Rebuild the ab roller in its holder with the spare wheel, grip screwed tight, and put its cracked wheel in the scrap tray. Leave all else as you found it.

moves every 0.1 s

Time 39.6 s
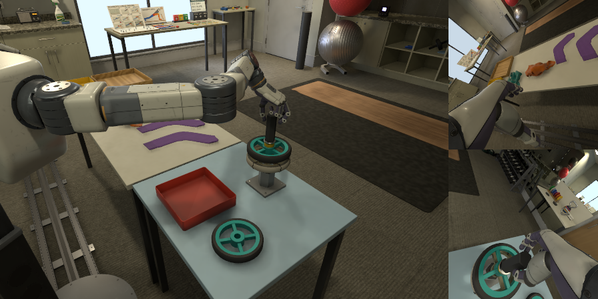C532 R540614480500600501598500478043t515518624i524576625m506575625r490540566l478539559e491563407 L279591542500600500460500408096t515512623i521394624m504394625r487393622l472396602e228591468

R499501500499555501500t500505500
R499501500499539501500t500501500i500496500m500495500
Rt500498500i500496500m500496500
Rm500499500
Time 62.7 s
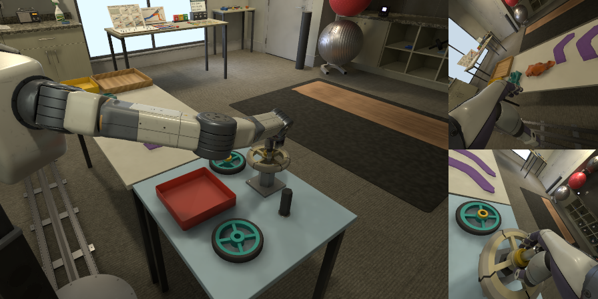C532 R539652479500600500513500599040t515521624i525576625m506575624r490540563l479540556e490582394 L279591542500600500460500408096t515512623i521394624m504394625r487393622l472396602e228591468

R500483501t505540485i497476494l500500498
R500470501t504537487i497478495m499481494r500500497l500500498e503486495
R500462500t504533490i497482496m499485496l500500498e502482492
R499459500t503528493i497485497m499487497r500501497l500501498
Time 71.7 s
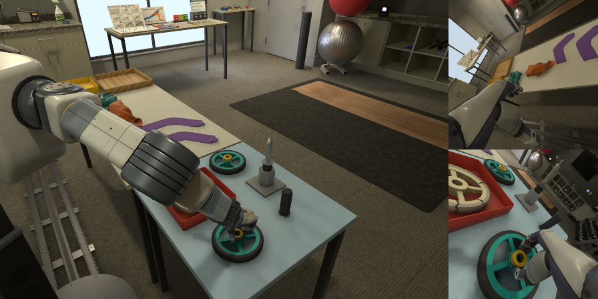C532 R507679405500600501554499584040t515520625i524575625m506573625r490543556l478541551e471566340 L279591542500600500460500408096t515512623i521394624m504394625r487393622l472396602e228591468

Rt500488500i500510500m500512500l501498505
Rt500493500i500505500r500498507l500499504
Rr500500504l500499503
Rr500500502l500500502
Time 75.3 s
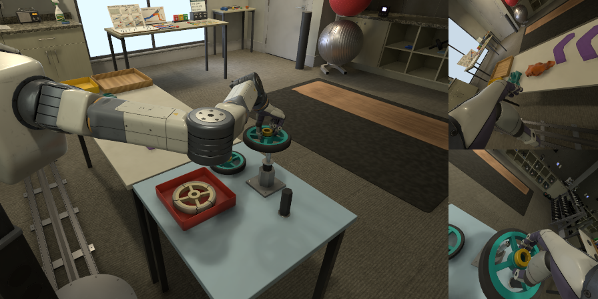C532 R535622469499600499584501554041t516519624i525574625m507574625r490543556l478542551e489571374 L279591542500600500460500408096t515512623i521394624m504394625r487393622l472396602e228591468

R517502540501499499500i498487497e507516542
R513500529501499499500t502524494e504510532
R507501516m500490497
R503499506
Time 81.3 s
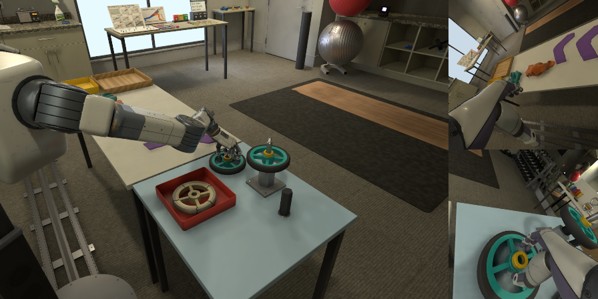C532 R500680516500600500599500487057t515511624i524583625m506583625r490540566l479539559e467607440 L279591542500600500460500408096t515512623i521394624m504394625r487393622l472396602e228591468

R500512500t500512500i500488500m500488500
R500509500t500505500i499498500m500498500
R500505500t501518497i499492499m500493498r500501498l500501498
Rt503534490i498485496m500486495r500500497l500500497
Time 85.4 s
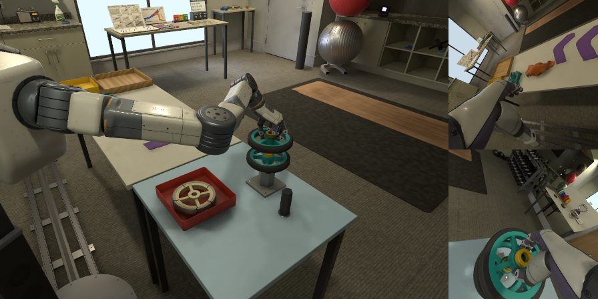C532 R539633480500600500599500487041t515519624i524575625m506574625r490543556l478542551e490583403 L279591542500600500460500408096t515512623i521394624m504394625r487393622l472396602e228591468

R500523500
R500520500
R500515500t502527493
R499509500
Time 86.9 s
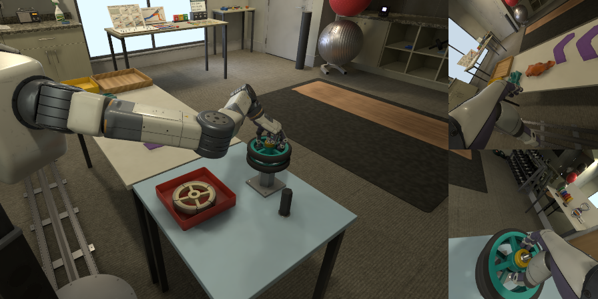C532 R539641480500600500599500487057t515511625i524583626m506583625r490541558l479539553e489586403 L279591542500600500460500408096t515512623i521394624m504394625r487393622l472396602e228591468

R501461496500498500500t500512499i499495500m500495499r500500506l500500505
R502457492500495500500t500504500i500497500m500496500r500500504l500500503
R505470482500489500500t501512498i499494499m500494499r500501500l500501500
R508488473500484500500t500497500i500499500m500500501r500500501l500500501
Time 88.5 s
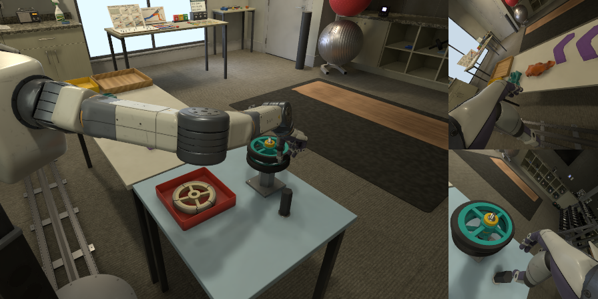C532 R549634447500600500570500571047t515516624i523578625m506578626r490540566l478539560e486565365 L279591542500600500460500408096t515512623i521394624m504394625r487393622l472396602e228591468

R504516488500480500500
R504516488500480500500
R504516489500480500500
R504519489500480499500
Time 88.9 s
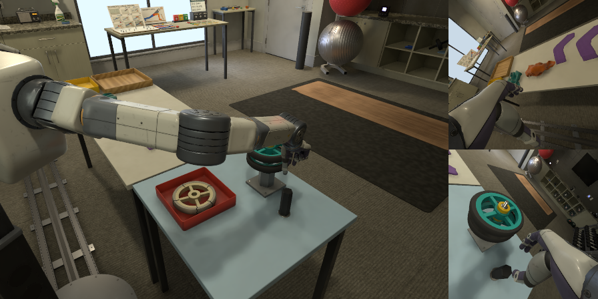C532 R551641443500600500548500588047t515516624i523578625m506578626r490540566l478539560e487567365 L279591542500600500460500408096t515512623i521394624m504394625r487393622l472396602e228591468

R503526490500482500500
R502533491500484500500
R501531494500490500500
R501523498
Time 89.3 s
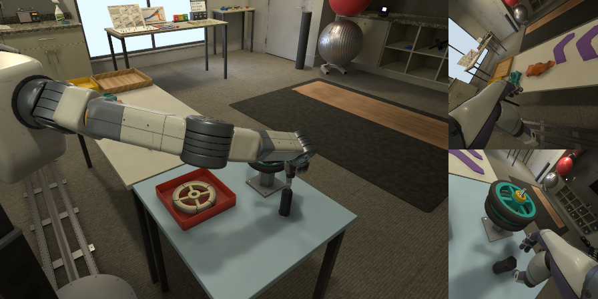C532 R552652439500600500528500596047t515516624i523578625m506578626r490540566l478539560e488572370 L279591542500600500460500408096t515512623i521394624m504394625r487393622l472396602e228591468

R500512500500499500500
hold
hold
R500500500
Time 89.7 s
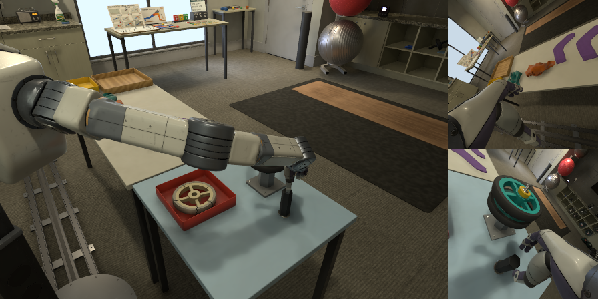C532 R552655439500600500527500596047t515516624i523578625m506578626r490540566l478539560e488574371 L279591542500600500460500408096t515512623i521394624m504394625r487393622l472396602e228591468

hold
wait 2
R499503500500503500500
R499506500501506500500
R499508500501510500500
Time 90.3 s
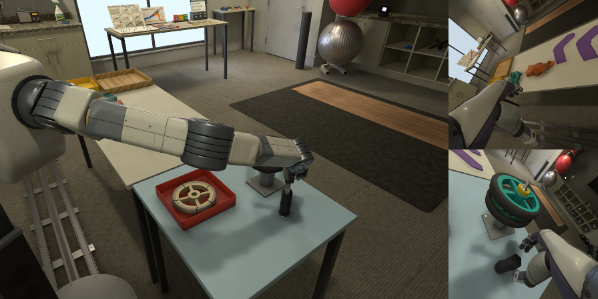C532 R551657439500600501533499595047t515516624i523578625m506578626r490540566l478539560e488574371 L279591542500600500460500408096t515512623i521394624m504394625r487393622l472396602e228591468

R500510500500511500500
R500513500500508500500
R500515500500505500500
R500515500
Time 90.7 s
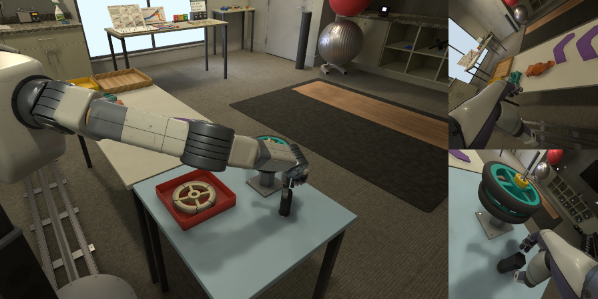C532 R551662439500600500542500591047t515516624i523578625m506578626r490540566l478539560e488575371 L279591542500600500460500408096t515512623i521394624m504394625r487393622l472396602e228591468

R500514500t500506500i500494500m500494500
R500512500t500504500i500498500m500498500r500500499
R499509500t501519497i499491499m500491498r500500498l501500498
R500505500t500504500i500495500m500494500r500500499l501500500
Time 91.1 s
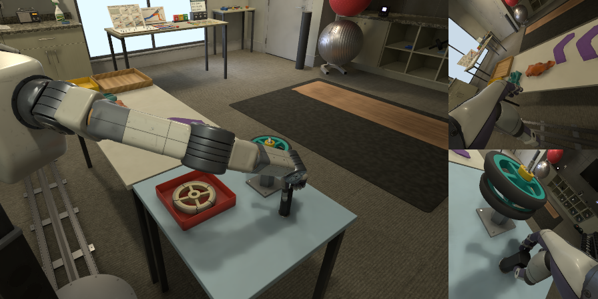C532 R551667439500600500542500591030t516526623i523572625m506572625r490540565l479539559e488577372 L279591542500600500460500408096t515512623i521394624m504394625r487393622l472396602e228591468

Rt500502500r500500501
Rt500508498i500496499m500496499r499500500l500501500
Rt502528491i499489497m499490496r500500498l500500498
Rt505541481i498481494m499483492r500500497
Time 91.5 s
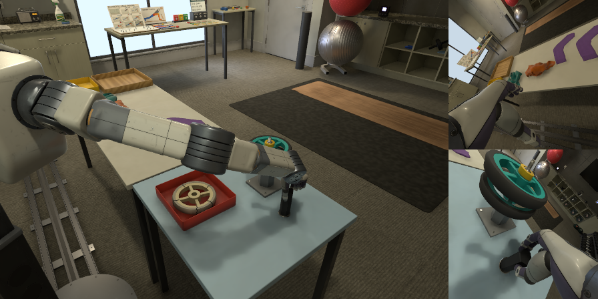C532 R551667439500600500543500591027t515527623i523570625m506570625r490540564l479539558e488578373 L279591542500600500460500408096t515512623i521394624m504394625r487393622l472396602e228591468

R500493500t505539482i498481494m499482492r500500497l501500497
R500480500t505539482i498479493m499480491r500500497
R500463500t504536484i498479494m499480492r500500497l501501498
R499451500t504534486i498481495m500482493r500500497l500500498
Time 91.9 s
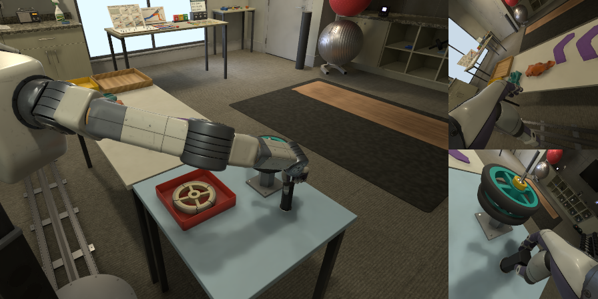C532 R551657439500600500543500590027t515528624i523569625m506569625r490540561l479540555e488573370 L279591542500600500460500408096t515512623i521394624m504394625r487393622l472396602e228591468

R500443500t503530488i498484495m500485494r500500497l500500498
R500442500t503526491i499486496m500487495l500500498
R500442500t502522493i499488497m499489496r500501497l500501498
R500442501500498500500t502520494i499490498m499490497l500501498
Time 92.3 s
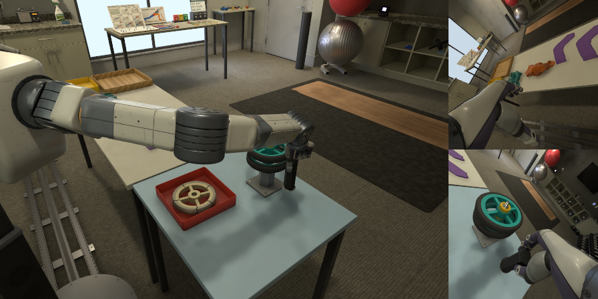C532 R551633439501600500542500591027t515527624i524569625m507570625r490540558l479540553e486564363 L279591542500600500460500408096t515512623i521394624m504394625r487393622l472396602e228591468

R499447504500493500500t502519495i499491498m499491498
R497453509500486501500t502518495r500501499l500501499
R497462512500482501500t502520494i499490498m500490497
R497473514500480500500r499502499
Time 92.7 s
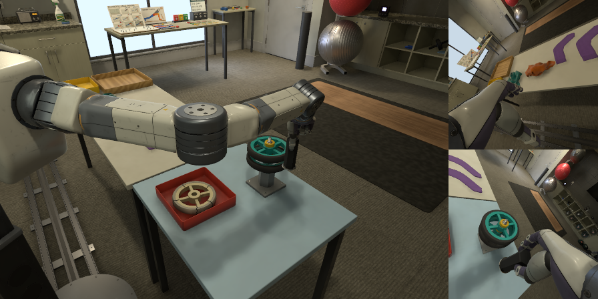C532 R550615442500600500524500597028t516527624i524570625m506570625r490541556l478541551e486564364 L279591542500600500460500408096t515512623i521394624m504394625r487393622l472396602e228591468

R497479514500479500500
R496481514500480500500
R494482519500480500500e509510531 Le500501500
R492484525499480500500e509507537
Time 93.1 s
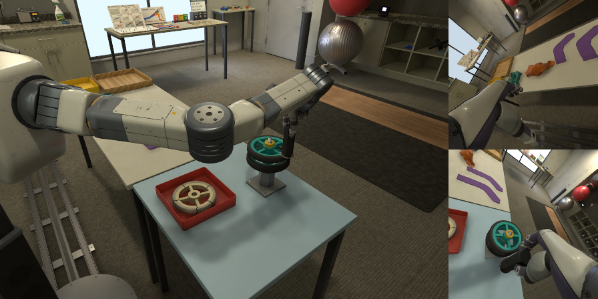C532 R549608448500600500498500600028t516527624i524569626m507570625r490543556l478542551e489569374 L279591542500600500460500408096t515512623i521394624m504394625r487393622l472396602e228591468

R490489535499480500500
R487497545500481500500
R485502552500483500500
R485503552500485500500
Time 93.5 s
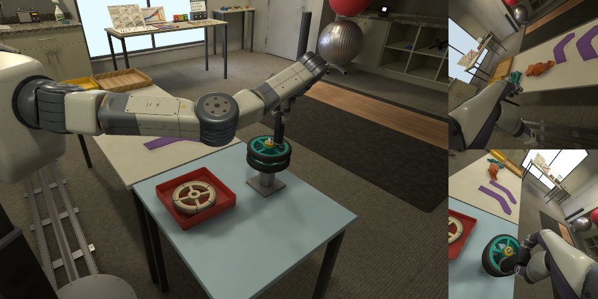C532 R544606465500600500471500596028t516527624i524569626m507570625r490543556l478542551e492572394 L279591542500600500460500408096t515512623i521394624m504394625r487393622l472396602e228591468

R487502544500488500500
R490501531500492500500
R494501518500495500500
R498501507
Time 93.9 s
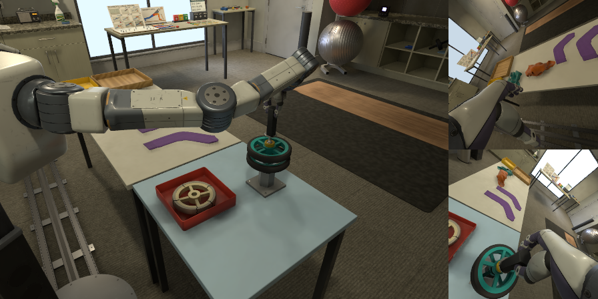C532 R539607480500600500458500591028t516527624i524569626m507570625r490543556l478542551e491572409 L279591542500600500460500408096t515512623i521394624m504394625r487393622l472396602e228591468

R500500502
hold
hold
hold
R500501500
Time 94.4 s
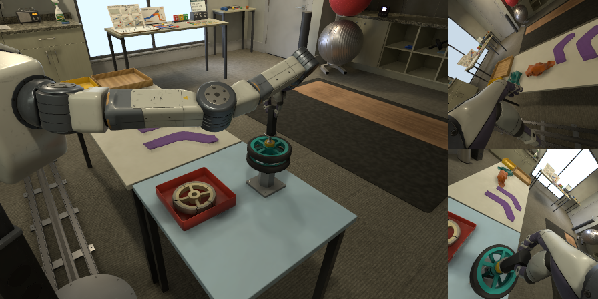C532 R539607480500600500458500591028t516527624i524569626m507570625r490543556l478542551e490571410 L279591542500600500460500408096t515512623i521394624m504394625r487393622l472396602e228591468

R500503500
R500505501
R499506501
R499506500
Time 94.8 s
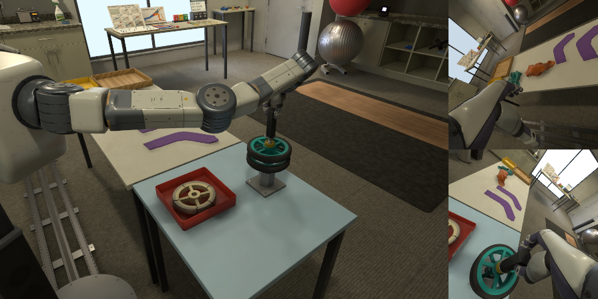C532 R539609480500600500458500591028t516527624i524569626m507570625r490543556l478542551e490572410 L279591542500600500460500408096t515512623i521394624m504394625r487393622l472396602e228591468

R500505499
R500505500
R500505501
R500506501
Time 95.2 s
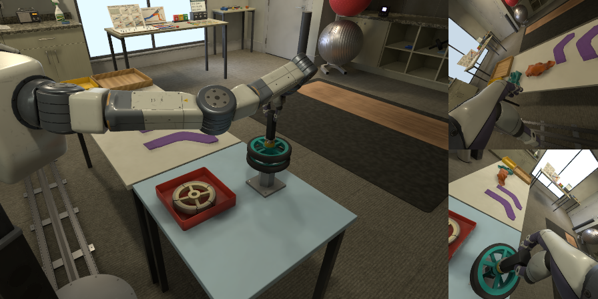C532 R539611480500600500459500591028t516527624i524569626m507570625r490543556l478542551e490573410 L279591542500600500460500408096t515512623i521394624m504394625r487393622l472396602e228591468

R500506500t503520494i498489497m499490496
R500505499
R500503499
Rt502523493m500490496
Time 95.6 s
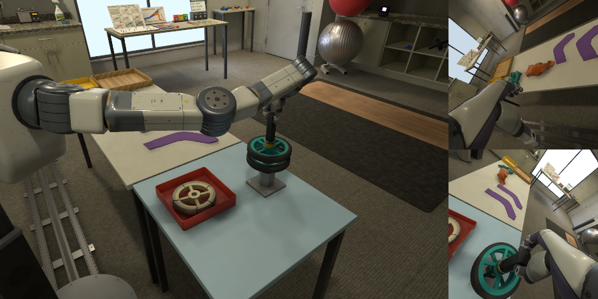C532 R539613480500600500459500591028t517527624i523569625m506569625r490543556l478542551e490574409 L279591542500600500460500408096t515512623i521394624m504394625r487393622l472396602e228591468

Rt502524492i499488497m500489496
hold
hold
R500500500500507500500
R500501500500517500500
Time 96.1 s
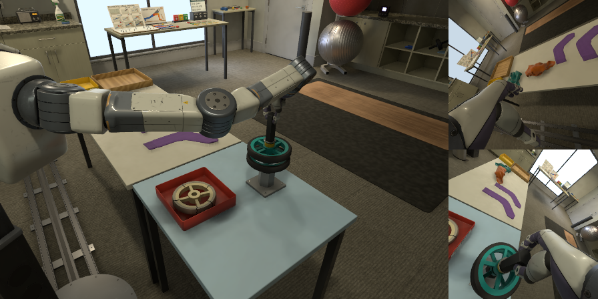C532 R539613480500600500464500593027t516527624i523569625m506569625r490543556l478542551e490575408 L279591542500600500460500408096t515512623i521394624m504394625r487393622l472396602e228591468

R500500499500531500500e504502457
R500500499500543500500
R499500499500547500500t501523492
R499500500501547499500
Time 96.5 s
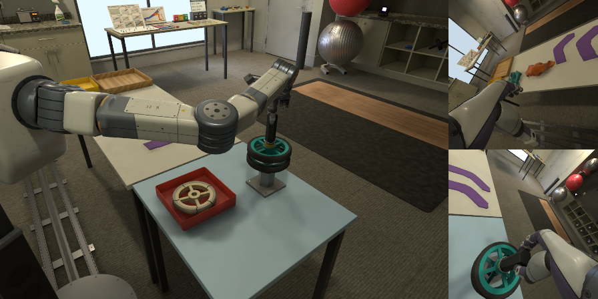C532 R539613480500600499521501598027t516527624i523569625m507569625r490543556l478542551e491575391 L279591542500600500460500408096t515512623i521394624m504394625r487393622l472396602e228591468

R500500501501546500500
R500500501501546500500
R500500501500547500500
R500500501500550500500
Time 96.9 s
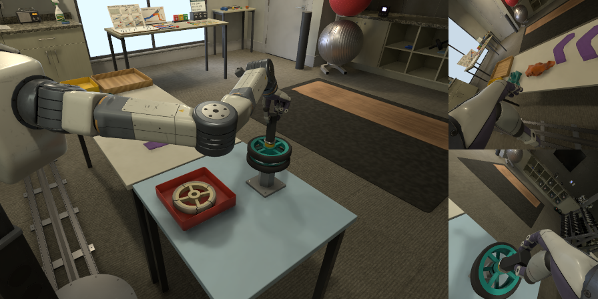C532 R539613480500600500577500564027t515527624i523569625m507569625r490543556l478542551e491573386 L279591542500600500460500408096t515512623i521394624m504394625r487393622l472396602e228591468

R500500501500553500500e502502527
R501500501500555500500
R501500500500556500500
R501500500500556500500
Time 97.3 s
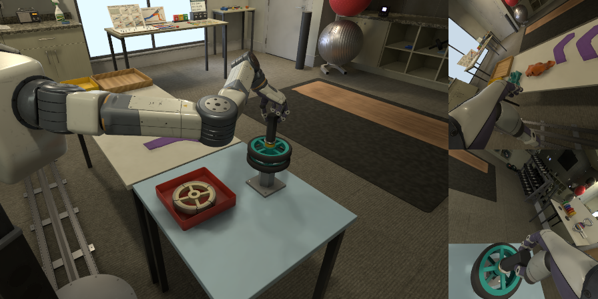C532 R539613480500600501600500502027t515527624i523569625m507569625r490543556l478542551e491575399 L279591542500600500460500408096t515512623i521394624m504394625r487393622l472396602e228591468

R500500500499555500500
R500500500499556501500
R499500500499552501500t502518495i499491498m500492497e485496557
R498500500499534501500t501506498i500497499m500497499
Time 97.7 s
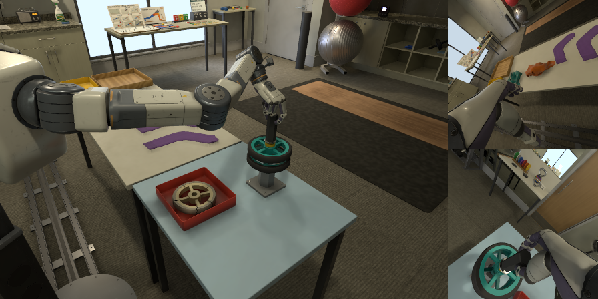C532 R540613480501600500574500433028t515527624i523569625m507570625r490543556l478542551e487576421 L279591542500600500460500408096t515512623i521394624m504394625r487393622l472396602e228591468

R499501499t500499500i500501500m500501500
R500501498500503500500t500497500i500503500m500503500
R500501499500497500500t501496500i500505500m500505500
R500501500500477500500t501493500i500506500m500506500r500500503l500499501
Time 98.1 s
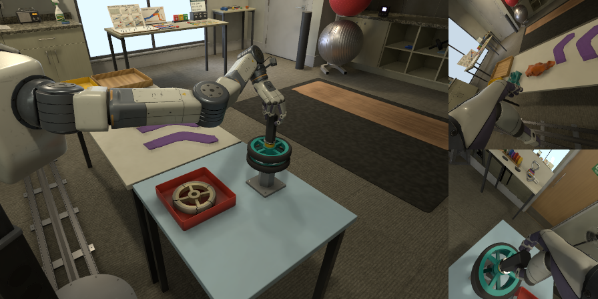C532 R539614480501600500566500425035t514523624i523572625m507573625r490543556l478542551e486576425 L279591542500600500460500408096t515512623i521394624m504394625r487393622l472396602e228591468

R500501501500456501500i500503500m500503500r500499504l501498505
R500500499500444501500r500498507l500499504
R500499498500442500500t500499500r500499504l500499503e510494440
R499499499500441500500r500501503l500500502
